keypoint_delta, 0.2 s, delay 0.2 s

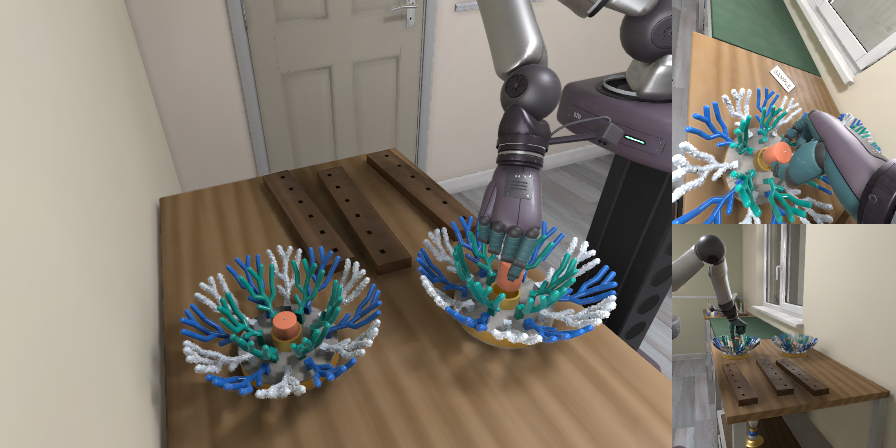R 230 408 472, 0 100 0, -34 0 -94, 17, tips 15 25 124, 15 68 125, 7 45 63, -10 43 56, -22 42 50. Base. Camera 508, -3 57 82, 100 6 0

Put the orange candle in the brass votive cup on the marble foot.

R499503501495500486505500514t501515496i502485496m500500500r500499500l501500500 B500500500
